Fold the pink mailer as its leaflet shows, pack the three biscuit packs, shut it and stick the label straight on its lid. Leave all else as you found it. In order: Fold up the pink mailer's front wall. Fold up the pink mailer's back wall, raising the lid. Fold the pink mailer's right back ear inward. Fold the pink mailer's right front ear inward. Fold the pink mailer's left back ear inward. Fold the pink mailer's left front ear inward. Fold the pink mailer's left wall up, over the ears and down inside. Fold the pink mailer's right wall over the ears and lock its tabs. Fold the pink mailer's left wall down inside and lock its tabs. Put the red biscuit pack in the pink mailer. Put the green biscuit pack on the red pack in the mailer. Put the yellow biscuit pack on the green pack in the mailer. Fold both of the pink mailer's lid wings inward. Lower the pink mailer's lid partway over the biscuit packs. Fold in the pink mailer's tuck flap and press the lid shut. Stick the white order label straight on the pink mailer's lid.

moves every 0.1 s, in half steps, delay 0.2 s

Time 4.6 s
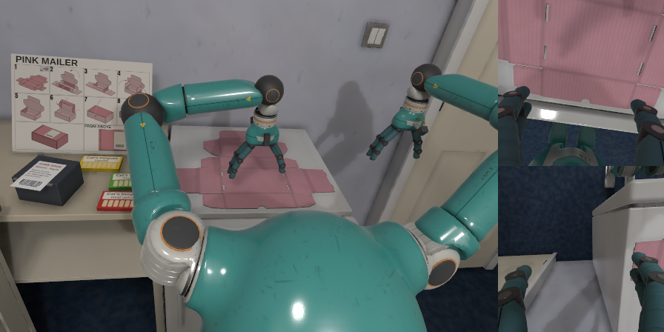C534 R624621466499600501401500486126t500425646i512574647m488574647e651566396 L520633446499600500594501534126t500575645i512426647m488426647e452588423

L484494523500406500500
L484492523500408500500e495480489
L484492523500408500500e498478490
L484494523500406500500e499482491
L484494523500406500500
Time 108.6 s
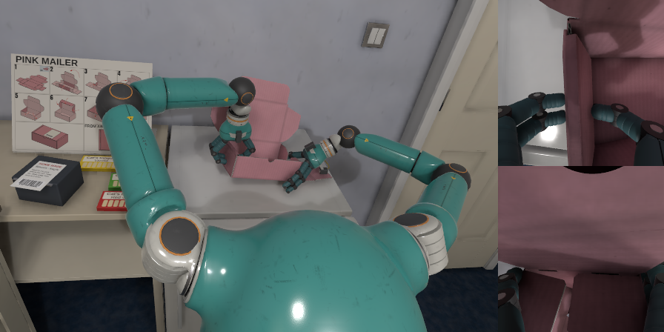C534 R546653476420560492510500400126t500417641i512581643m488581643e650619432 L502639463496599513597501525027t500520629i512475631m488476631e443580415

Rt500511505 L490528500514502502500i500515494
L490536502516502501500t500495498
Rm500497501 L490538502514502502500t500496499i500512495m500511495
Rt500512506m500498501 L488538504514500502500m500511496
Rt500512505m500499500 L490534502515500504500t500496499m500511496e489506495
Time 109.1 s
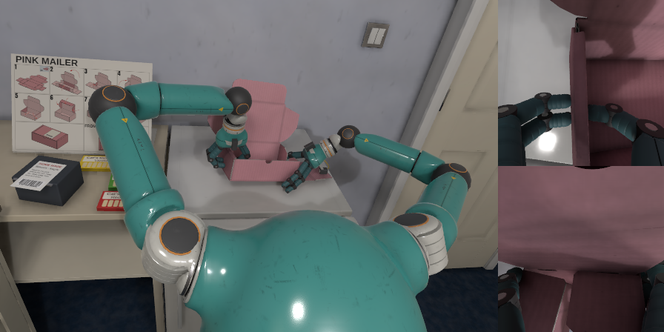C534 R546653476420560493509499400126t500416641i512581643m488579644e649619432 L499644463494597522597500525014t500514626i512482629m488483628e439581413

Rm500501500 L491530501515502504500t500496500i500510496e492504496
Rm500501499 L496524501t500498500i500508497m500508497e494506499
Rm500501499 L498522501t500499501i500507497m500507497e497508502
Rt500508503 L498516501t500500501i500505497m500505498e500506503
Rt500506503 L501510502t500501501i500504498m500504499e501500502
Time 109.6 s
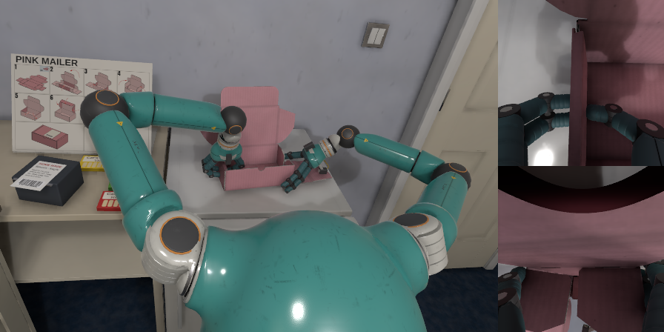C534 R545653476420560493509500400126t500421643i512581643m488579644e649619432 L496652463492594532597500525011t500513627i512485629m488486628e436583412

Lt500501501m500503499e502502503
Rt500504502m500499500 Lt500501501i500503499
Rt500504502 Li500502499m500502499
Rt500503502m500500501
Rt500499499i500503498m500503499
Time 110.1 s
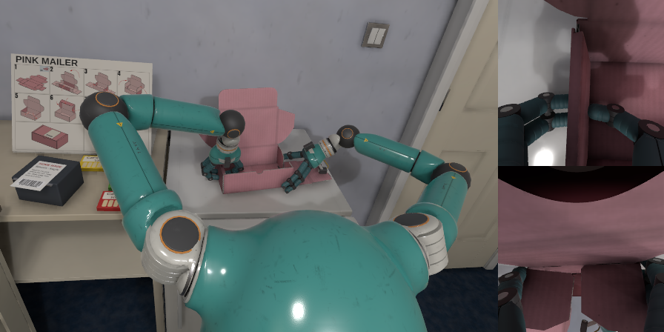C534 R545653475420560492510500400126t500421643i512581643m488580643e649619432 L495654463492594532597500525013t500516629i512485629m488486628e435584412

R499498498t500489492i500511492m500512492
R503498500t500486489i500512491m500515489
R506498505500494500500t500486489m500514489 Lt500497499i500505499m500504499
R510498510500490500500t500493495m500506496 L500502500i500504499
R509498513500488500500i500502499m500499500
